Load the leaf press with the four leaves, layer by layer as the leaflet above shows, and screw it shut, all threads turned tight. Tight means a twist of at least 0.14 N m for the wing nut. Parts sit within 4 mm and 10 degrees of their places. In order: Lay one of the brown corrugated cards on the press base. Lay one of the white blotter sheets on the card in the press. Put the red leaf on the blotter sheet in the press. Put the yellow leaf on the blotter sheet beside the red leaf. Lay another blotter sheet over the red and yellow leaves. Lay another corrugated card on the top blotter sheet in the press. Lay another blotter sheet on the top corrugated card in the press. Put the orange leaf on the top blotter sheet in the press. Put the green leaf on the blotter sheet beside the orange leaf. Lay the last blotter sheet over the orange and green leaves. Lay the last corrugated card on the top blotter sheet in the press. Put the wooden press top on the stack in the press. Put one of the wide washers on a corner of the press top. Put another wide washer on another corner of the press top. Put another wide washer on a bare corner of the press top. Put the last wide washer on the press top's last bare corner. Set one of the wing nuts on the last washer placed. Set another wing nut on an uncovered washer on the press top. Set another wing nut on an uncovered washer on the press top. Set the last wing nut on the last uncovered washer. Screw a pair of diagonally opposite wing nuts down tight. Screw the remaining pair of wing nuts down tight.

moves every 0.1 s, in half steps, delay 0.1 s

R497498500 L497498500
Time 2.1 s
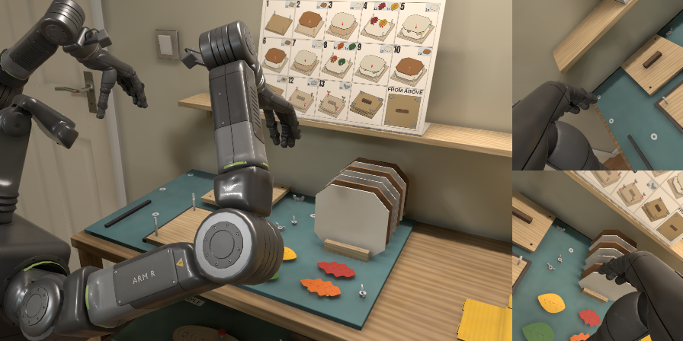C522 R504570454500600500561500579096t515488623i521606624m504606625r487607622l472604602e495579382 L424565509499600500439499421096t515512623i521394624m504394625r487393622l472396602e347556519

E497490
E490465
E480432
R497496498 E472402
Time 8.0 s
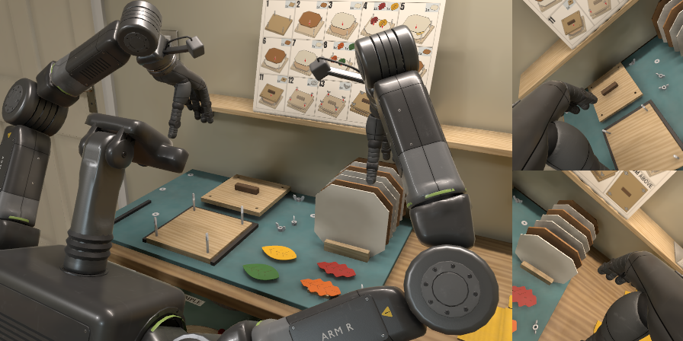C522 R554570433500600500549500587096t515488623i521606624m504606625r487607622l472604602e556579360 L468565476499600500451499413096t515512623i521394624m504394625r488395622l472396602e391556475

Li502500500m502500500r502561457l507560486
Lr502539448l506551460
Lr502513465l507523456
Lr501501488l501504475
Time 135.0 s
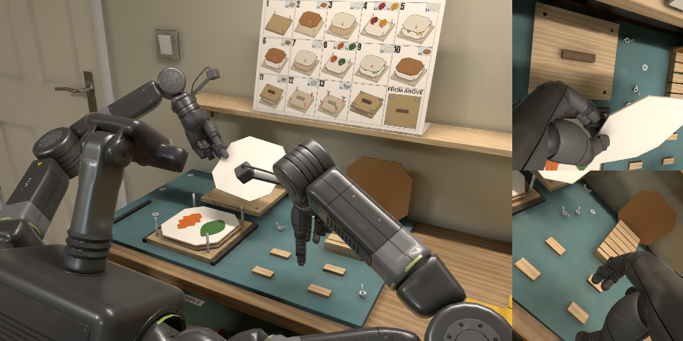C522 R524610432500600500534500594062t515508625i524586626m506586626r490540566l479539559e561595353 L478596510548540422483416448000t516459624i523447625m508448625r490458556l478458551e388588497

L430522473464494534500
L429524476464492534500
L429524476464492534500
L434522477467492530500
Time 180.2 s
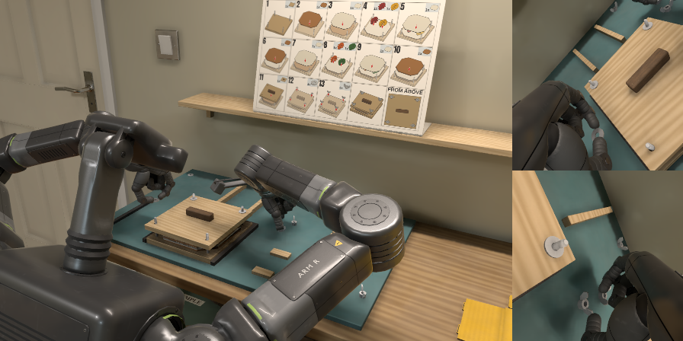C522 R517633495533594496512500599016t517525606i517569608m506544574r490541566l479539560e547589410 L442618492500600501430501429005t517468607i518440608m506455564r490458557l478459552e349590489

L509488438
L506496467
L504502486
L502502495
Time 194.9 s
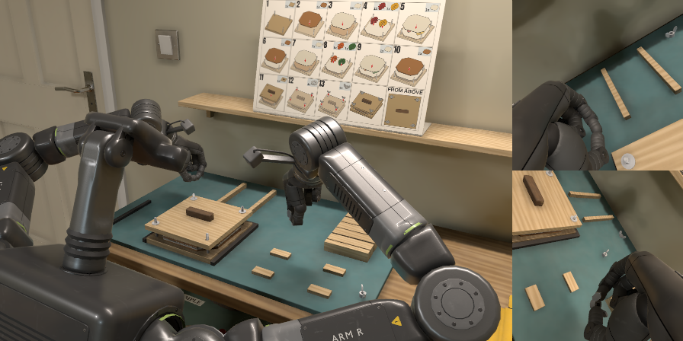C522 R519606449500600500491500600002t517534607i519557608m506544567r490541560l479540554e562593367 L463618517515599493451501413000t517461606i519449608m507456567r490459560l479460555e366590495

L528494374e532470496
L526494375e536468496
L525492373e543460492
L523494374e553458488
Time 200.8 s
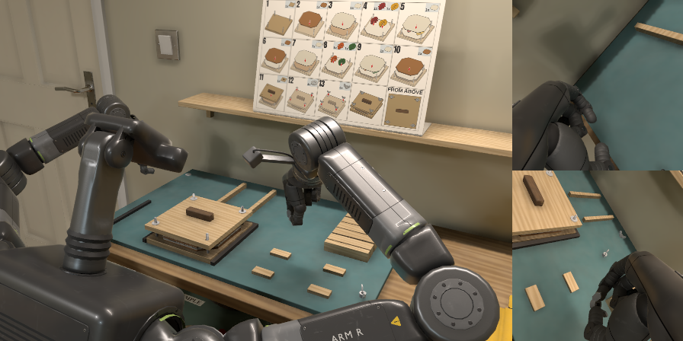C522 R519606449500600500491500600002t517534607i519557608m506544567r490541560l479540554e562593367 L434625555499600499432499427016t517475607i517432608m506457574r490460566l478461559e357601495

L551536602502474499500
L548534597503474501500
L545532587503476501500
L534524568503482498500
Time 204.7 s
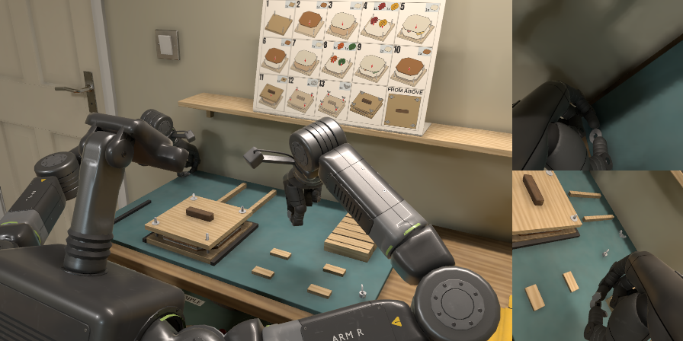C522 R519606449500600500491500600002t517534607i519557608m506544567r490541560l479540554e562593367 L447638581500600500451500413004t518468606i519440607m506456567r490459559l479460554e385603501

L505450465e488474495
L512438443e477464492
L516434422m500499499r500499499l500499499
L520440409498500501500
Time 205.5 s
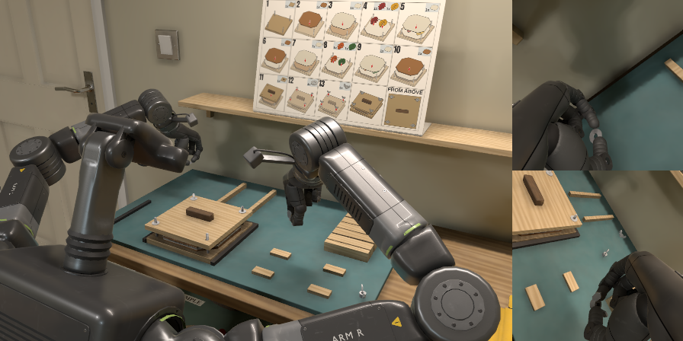C522 R519606449500600500491500600002t517534607i519557608m506544567r490541560l479540554e562593367 L454619552500600500451500413005t518467606i519440607m506456564r490458557l478459552e372593497

L527492381e492482493
L528494379e502484495
L528494379e508478493
L527496381
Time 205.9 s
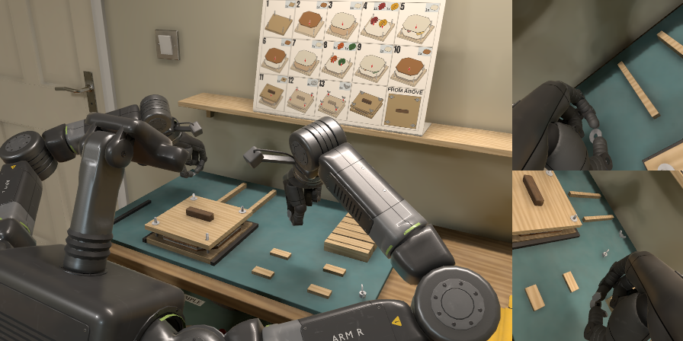C522 R519606449500600500491500600002t517534607i519557608m506544567r490541560l479540554e562593367 L460618527500600501451501413005t518467606i519440607m506456564r490458557l478459552e371589496

L528494383
L527492381
L527494381
L527492381e549464489
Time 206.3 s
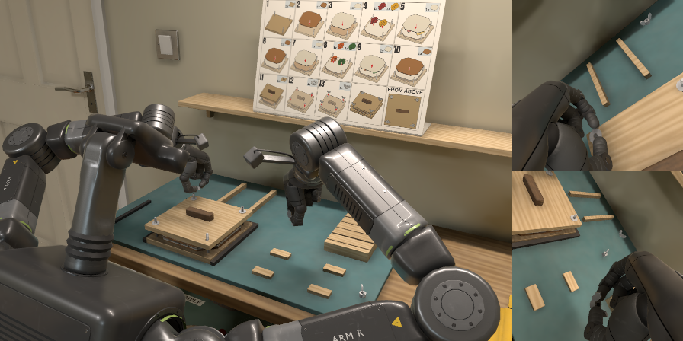C522 R519606449500600500491500600002t517534607i519557608m506544567r490541560l479540554e562593367 L466617502500600500451500413005t518467606i519440607m506456564r490458557l478459552e378583495

L527492384e551460485
L526492382e560458480
L523496390
L520498406
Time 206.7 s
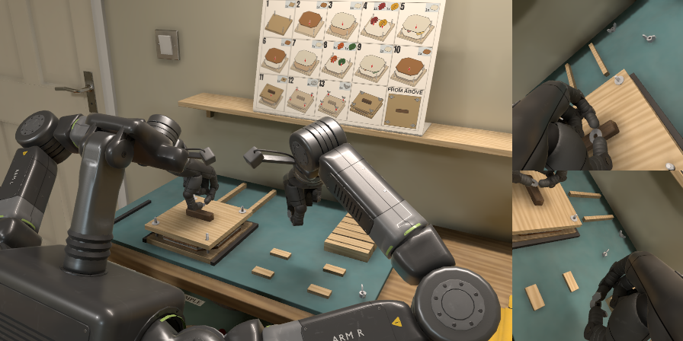C522 R520606449500600500491500600002t517534607i519557608m506544567r490541560l479540554e562593367 L472616478500600501451500413005t518467606i519440607m506456564r490458557l478459552e390574490

L514500430
L507502459
L501504481
L499504494
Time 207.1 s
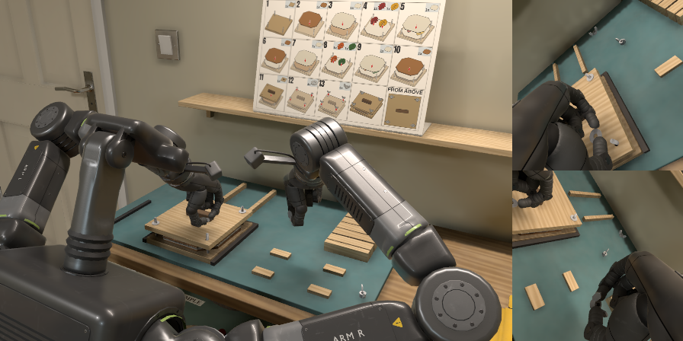C522 R520606449500600500491500600002t517534607i519557608m506544567r490541560l479540554e562593367 L475617466500600500451500413005t518467606i519440607m506456564r490458557l478459552e397571488

hold
hold
hold
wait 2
L495500503
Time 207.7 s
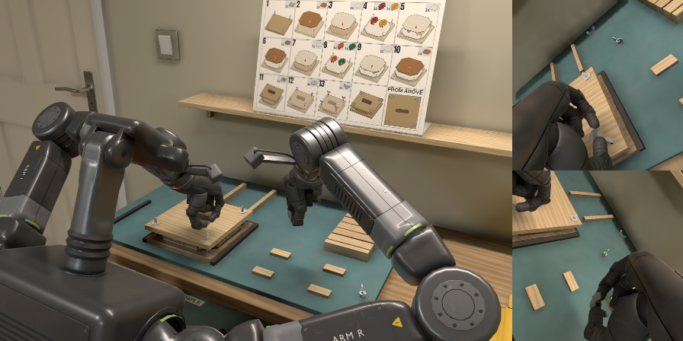C522 R520606449500600500491500600002t517534607i519557608m506544567r490541560l479540554e562593367 L475617465500600500451500413005t518467606i519440607m506456564r490458557l478459552e397572488

hold
hold
hold
L500504496
L503510494
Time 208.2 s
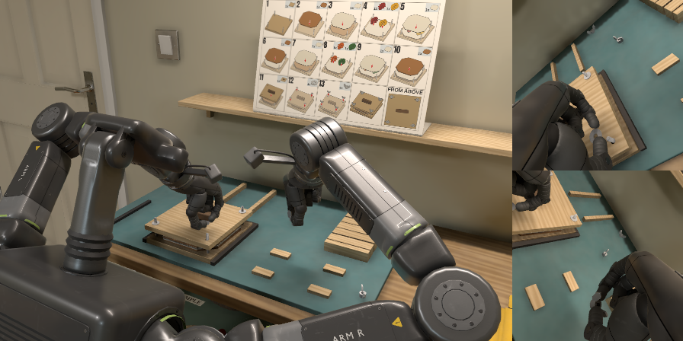C522 R520606449500600500491500600002t517534607i519557608m506544567r490541560l479540554e562593367 L475617466500600500451500413005t518467606i519440607m506456564r490458557l478459552e397572488

L503514496
L499514498
L497512499
L497512499
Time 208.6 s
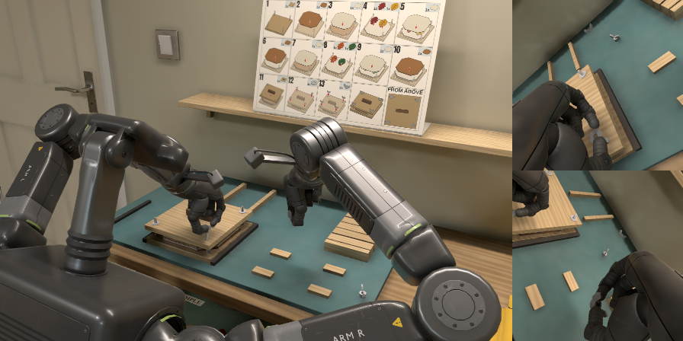C522 R520606449500600500491500600002t517534607i519557608m506544567r490541560l479540554e562593367 L475621465500600500451500413005t518467606i519440607m506456564r490458557l478459552e398573489

L497510499
L497510499
L497510499
L497512499
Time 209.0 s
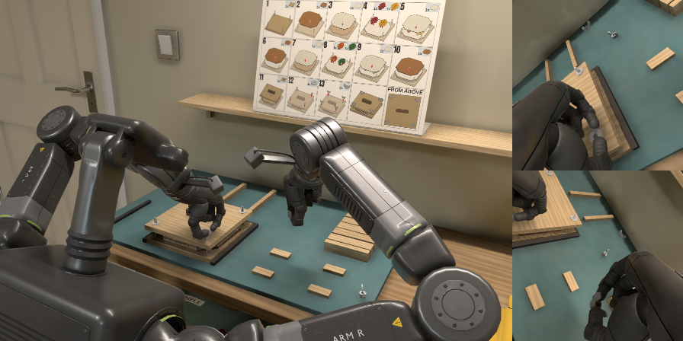C522 R520606449500600500491500600002t517534607i519557608m506544567r490541560l479540554e562593367 L475623465500600500451500413005t518467606i519440607m506456564r490458557l478459552e398574489

L497516499
L497516499e501504502
L496510497i500503500
Lt500499500i500502500m500500502r500500501l501500501
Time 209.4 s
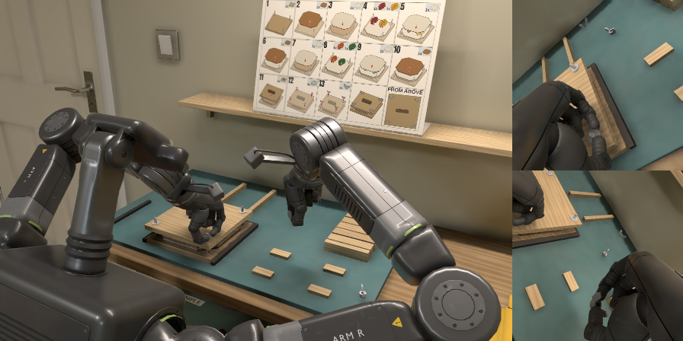C522 R520606449500600500491500600002t517534607i519557608m506544567r490541560l479540554e562593367 L475627465500600500451500413003t518466606i519442607m506456564r490458557l478459552e399575490

Lr500500502l501501502
Lm500501503
Lm500500501
Li500501500m500500499r500500499l500500499
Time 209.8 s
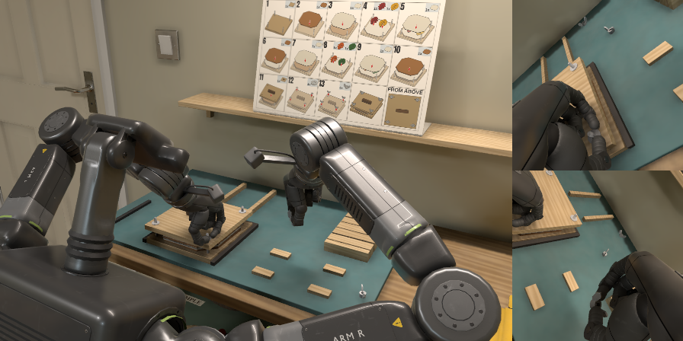C522 R520606449500600500491500600002t517534607i519557608m506544567r490541560l479540554e562593367 L475627465500600500451500413002t517466606i519442607m506456567r490458559l479460554e399575490

L497498499500502500500t500501500i500499500l500499499
L497494499t500502500i500498500
L497488499500500500500t500503500i500498500
L497480499t500503500i500497500
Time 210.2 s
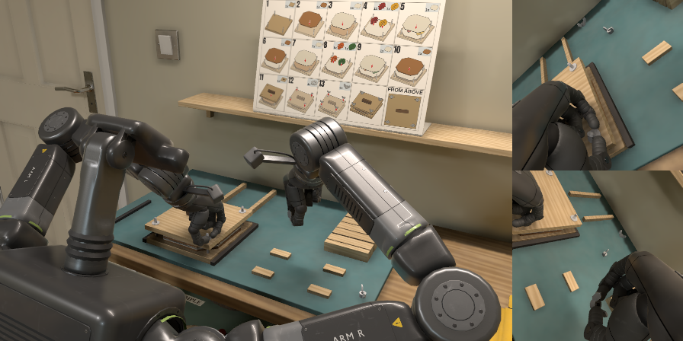C522 R520606449500600500491500600002t517534607i519557608m506544567r490541560l479540554e562593367 L475626465500600500450500413004t517467606i519440608m506456565r490458558l478459553e398575490

R496498500502498499500 L494472501t500506501i499493500m500500502r500501502l500501501
R484500504503492496500 L482470513500504500500t500506501i499493500m500500505r500500503l500500503
R466504510503486494500e497492515 L465472524500508500500i499495500m500500506r500500504l500502505
R439510523505476488500e495486532 L441476542499514498500m500500505r500500504
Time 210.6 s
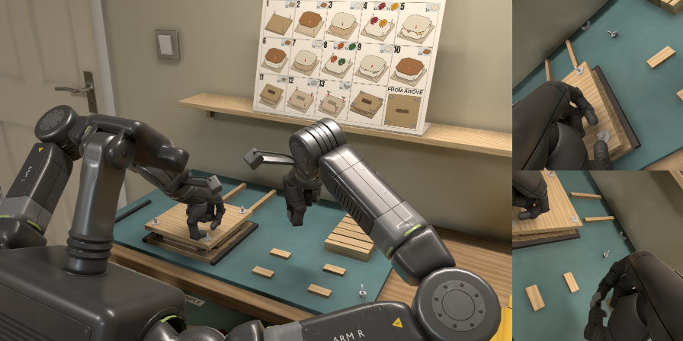C522 R518606449501600501487499599002t517534607i519557608m506544567r490541560l479540554e562592369 L473621467499600500449500414014t517474607i518433608m506456569r490459561l478459555e393574490

R416514531507466484500e490484556 L423478555499520498500m500500504r500500502l501501503
R399518536510458481500e484478569 L411478566500524500500r500500502
R394520537511454478500 L409480567500526500500l500500501
R393522537512452477500 L408480568500526500500r500500502l500500501
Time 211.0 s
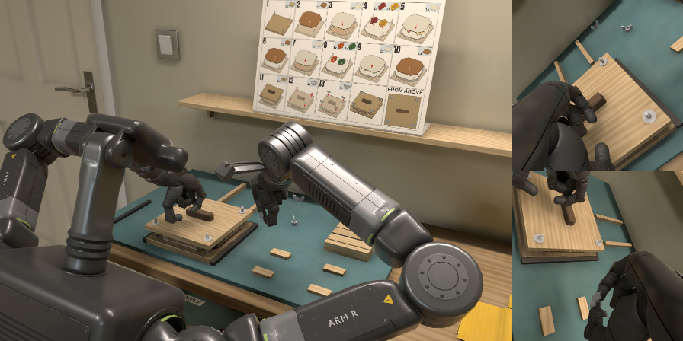C522 R501610457512599508463497593002t518534607i519557608m506544567r490541560l479540554e558588382 L458617479500600500437500423016t517475607i517432608m506456574r490459564l479461559e367583493

R393522538512452480500 L406480569500526500500r500501501e378558479
R404520533510458481500i501496498r499500499 L406480569503526501500
R422518525507466484500i501496497m500500499l500500499 L408480568502526499500r500501501
R452516516506478490500m500500498r500501498 L409480567500526500500
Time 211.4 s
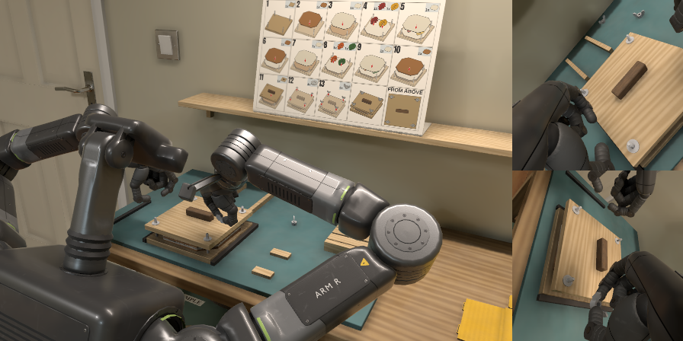C522 R480615465523595521435499576002t517534607i519557608m506544567r490541560l479540554e551585399 L438613493500600500423500436016t517475607i517432608m506456574r490460566l479461559e344596487

R474512508504488495500t501502499i500497498m500500499r500500499 L409480567501526502500
R491506500m500500501l501500500 L415482561501524502500
R499504498r500500501l501500501 L426482556501522502500e466520476
L443486541501518502500e476510481
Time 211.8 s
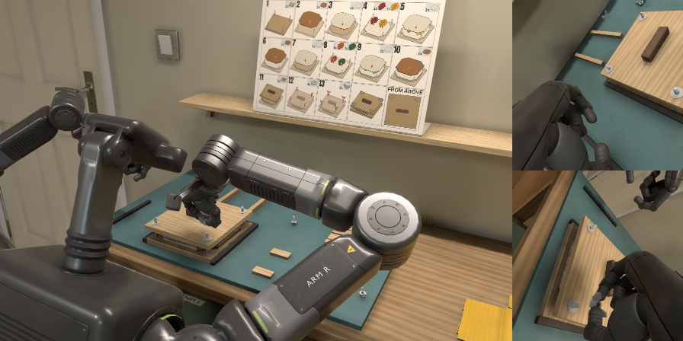C522 R475617467524594525429500570002t518534607i519557607m506544567r490542559l479540554e549585402 L419610507500600499413500450016t517475607i517432608m506456574r490460566l479461559e333603481

L464490525503512501500
R503498496 L484494512
L495496503
hold
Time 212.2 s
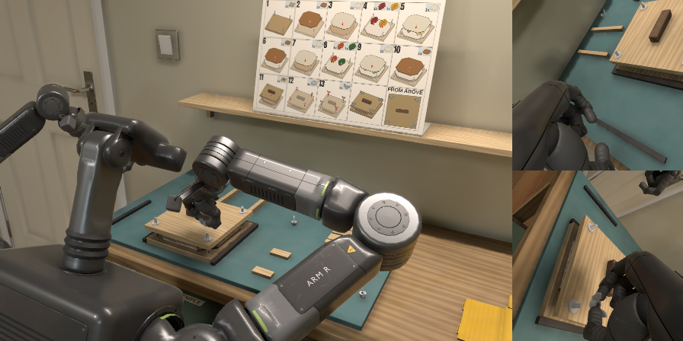C522 R475618467524594525429500570002t518534607i519557607m506544567r490542560l479540554e550585402 L412609513500600500410500457016t517475607i517432608m506456574r491460566l479461559e331604479

hold
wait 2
L504496495
R503496496
hold
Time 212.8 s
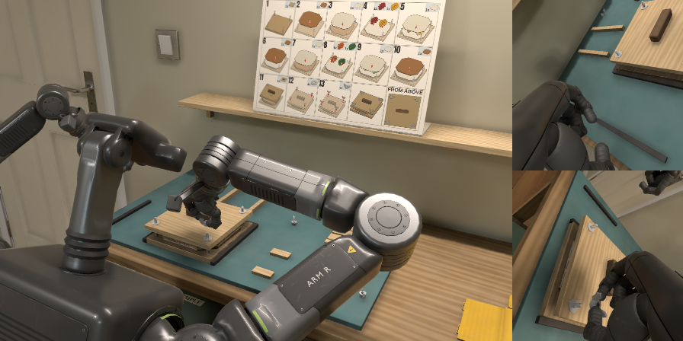C522 R475617467524594525429500570002t518534607i519557607m506544567r490542560l479540554e550585402 L413608512500600500410500457016t517475607i517432608m506456574r490460566l479461559e331604480

hold
hold
R499506498497500490500 L501498497
R497514499496500481500
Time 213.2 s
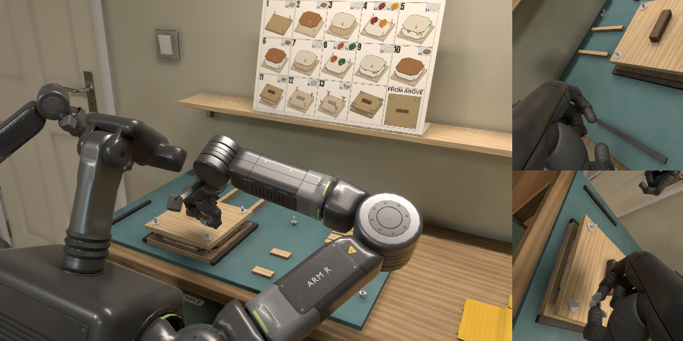C522 R476618467526593524429502570002t518534607i519557607m506544567r490542560l479540554e549584403 L413608512500600500410500457016t517475607i517432608m506456574r490460566l479461559e331604480

R497514499498498485500
R499512498
R501512497500500500500e498500501
R501510497
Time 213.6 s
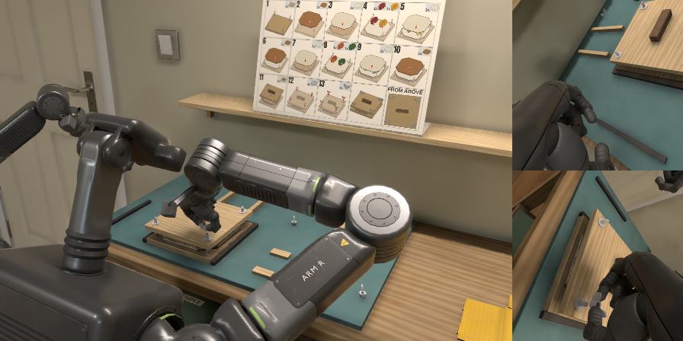C522 R475621467532592523429508570002t518534607i519557607m506544567r490542560l479540554e547583405 L413609512500600500410500457016t517475607i517432608m506456574r490460566l479461559e331604480

R501508497
R501508497
R501508497
R501508497
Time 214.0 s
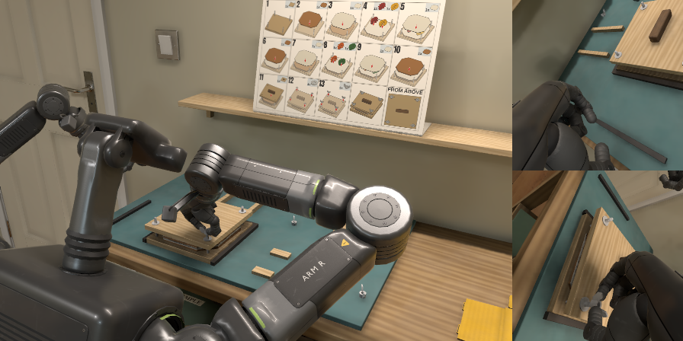C522 R475623467532592523429508570002t518534607i519557607m506544567r490542560l479540554e547584405 L413608512500600500410500457016t517475607i517432608m506456574r490460566l479461559e331604480

R501508497
R501506497
hold
R499502498
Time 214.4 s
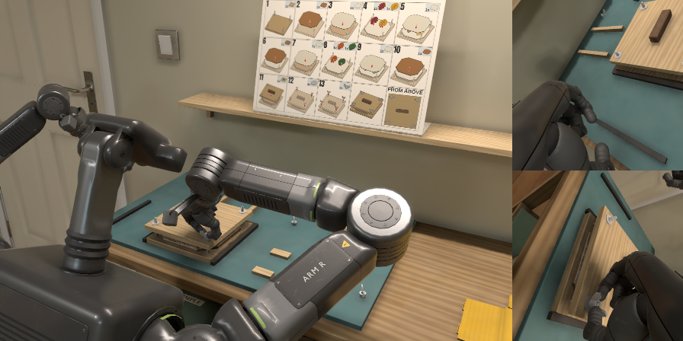C522 R475625467532592523429507570002t518533607i519556607m506544567r490542560l479540554e548584405 L413608512500600500410500457016t517475607i517432608m506456574r490460566l479461559e331604480

Rt499504498i500498499
Ri500497499
Rm500500499r500500499l500500499
Rt500505498m500500498r500500498
Ri501496498m500500497l500501498
R502496499m500501498r500501498l500501498
R502492499m500501498r500501498
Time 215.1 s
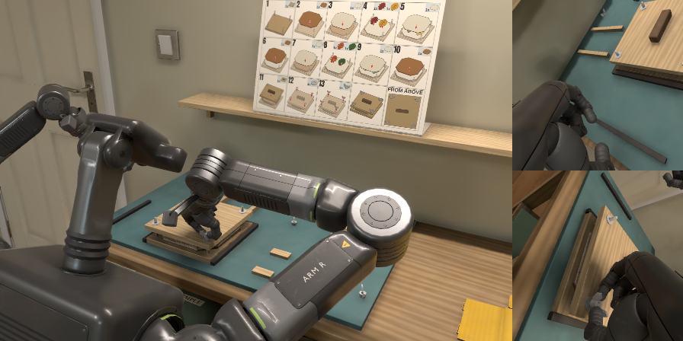C522 R475625467532592523429507570002t517534606i519556607m506544564r490542558l478541552e548585405 L413609512500600500410500457016t517475607i517432608m506456574r490460566l479461559e331604480

R499488498
R499486498t500504498i500497499
R501486497t500503499i500498500m500500502r500500501l501500501
R501484497500502500500t500504498m500499502r500499502
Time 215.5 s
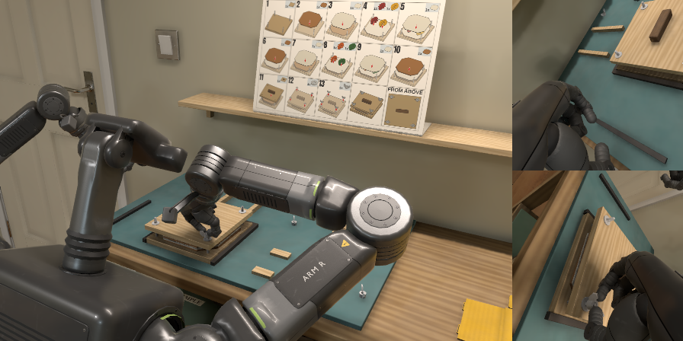C522 R475623467532592523429507570001t517534607i519556608m506545564r490543557l478541552e547584405 L413609512500600500410500457016t517475607i517432608m506456574r490460566l479461559e331604480

R501486497500516500500t500503498m500499502l500499501
R501490497500532500500t500502499i500498499m500500502r500499502l500499502
R501492497500540500500t500501500m500500502
R499492498500532500500t500501502i500498501m500500509r500499507l501498506
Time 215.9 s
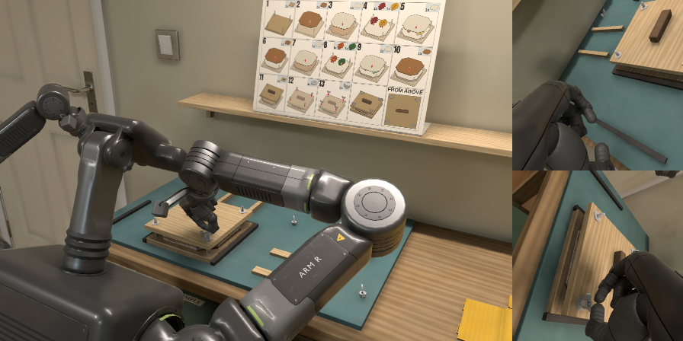C522 R476621466536592516443508582000t518537605i519554607m507544567r490541559l478540554e544579406 L413608512500600500410500457016t517475607i517432608m506456574r490460566l479461559e331604480

R501494497500518500500t500503501i500497501
Rt500504501
Rt500504500
R501498497t500500499
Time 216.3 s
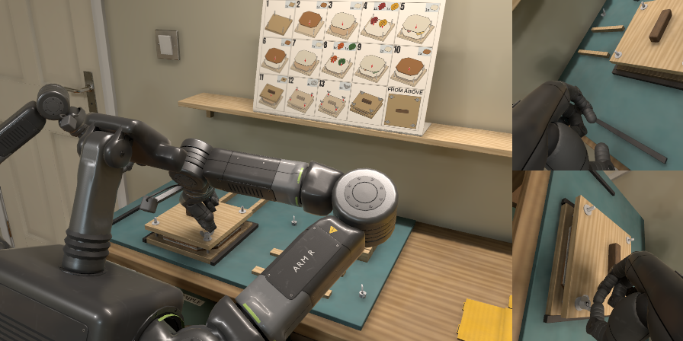C522 R476620466537592513450508586000t517540607i519552609m507544574r490540566l479539559e542577407 L413609512500600500410500457016t517475607i517432608m506456574r490460566l479461559e331604480

R504494500t500498499i500501499
R509488504499498503500t500492500i499508500
R530488520497494506500t500490499i498515500
R556490538494490510500t500488502i498514500
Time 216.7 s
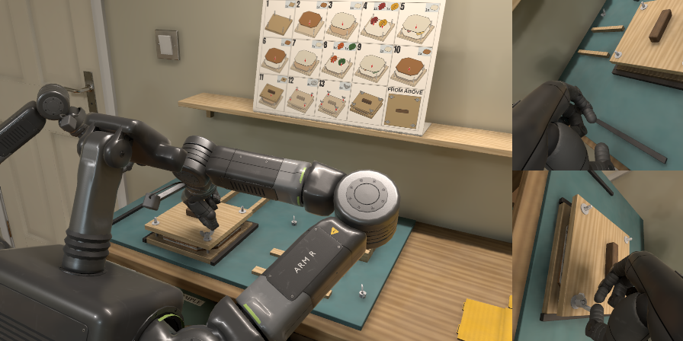C522 R478619468535593513448508585004t517533606i518560608m507544575r490541566l479539559e544579406 L413608512500600500410500457016t517475607i517432608m506456574r490460566l479461559e331604480

R579494554492486514500t500492501
R594498564489482518500t500496500
R600504572487480519500e526556497
R603506573487480519500e511548512
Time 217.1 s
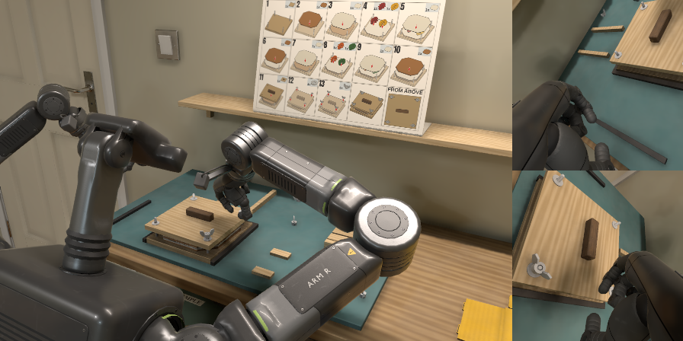C522 R496619482522597509437508578016t517526606i517568608m507544575r490541566l479539559e551591404 L413609512500600500410500457016t517475607i517432608m506456574r490460566l479461559e331604480

R599514570489480518500e502548524
R595528566490480519500e495550535
R587544561492480518500e487548542
R579554554494482517500e481546548
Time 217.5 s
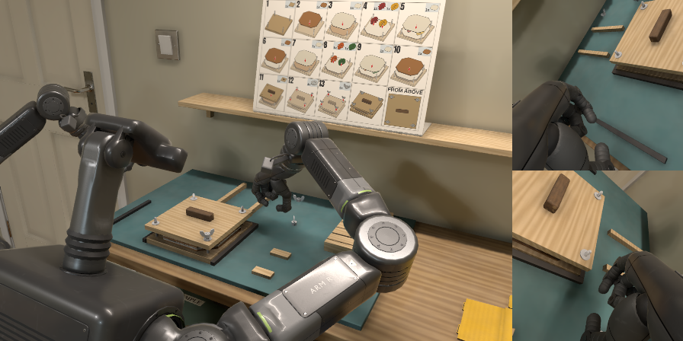C522 R515625496507600503426504567016t517525606i517568608m507544575r490541566l479539559e551601410 L413609512500600500410500457016t517475607i517432608m506456574r490460566l479461559e331604480

R561552544496484514500e478538542
R541538528498490508500
R521516513499494503500
R508504502
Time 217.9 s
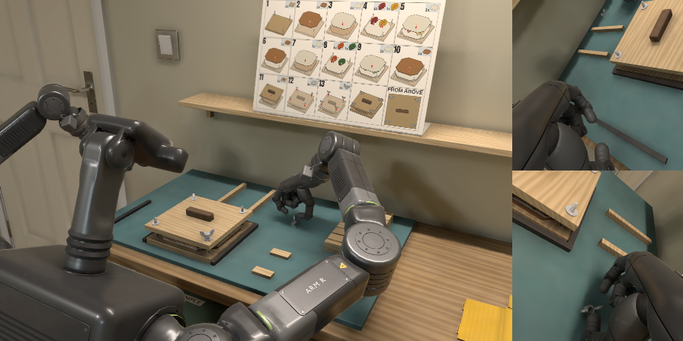C522 R524633503500600500421500561016t517525606i517568608m507544575r490541566l479539559e547606416 L413609512500600500410500457016t517475607i517432608m506456574r490460566l479461559e331604480

R503498498500500500500
R501498497
hold
R499502498
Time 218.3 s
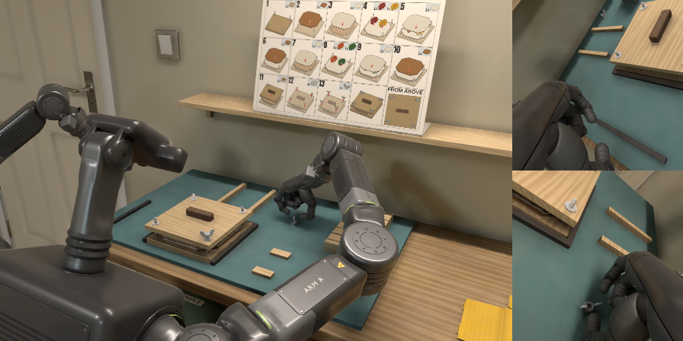C522 R524634503500600500421500561016t517525606i517568608m507544575r490541566l479539559e547606417 L413609512500600500410500457016t517475607i517432608m506456574r490460566l479461559e331604480

R501506497
R501512497500498500500
R501516497
R499518498
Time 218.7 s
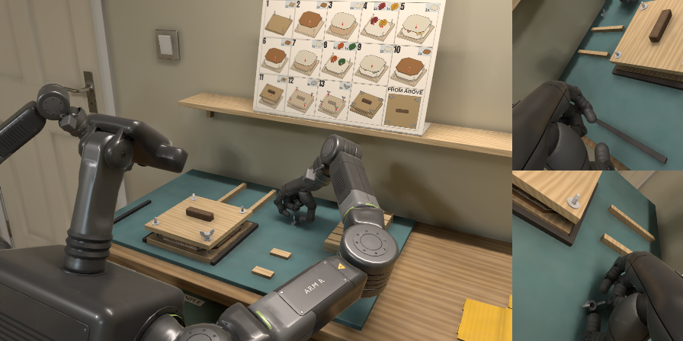C522 R524636503500600500420500560016t517525606i517568608m507544575r490541566l479539559e547608417 L413609512500600500410500457016t517475607i517432608m506456574r490460566l479461559e331604480

R499516498
R501510497
R501506497
hold
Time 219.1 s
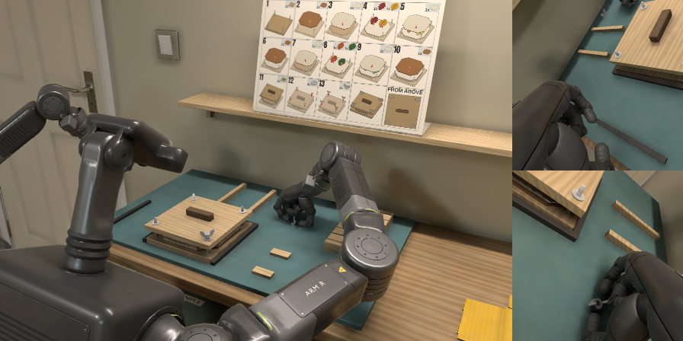C522 R524639503500600500420500560016t517525606i517568608m507544575r490541566l479539559e547609416 L413608512500600500410500457016t517475607i517432608m506456574r491460566l479461559e331604480

hold
R501500497500498500500t500501500i500499500
Rt500505500i500495500
hold
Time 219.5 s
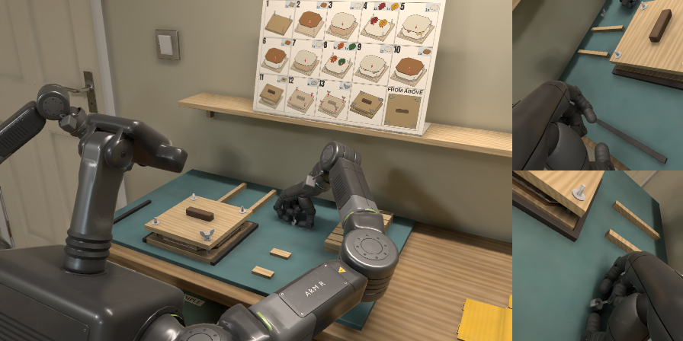C522 R524639503500600500420500559013t517527606i517567607m507544575r490541566l479539559e547610417 L413609512500600500410500457016t517475607i517432608m506456574r490460566l479461559e331604480

Ri500496500
R500500496t500502500i500496500
Ri500496501
R501500497t500502500i500496501
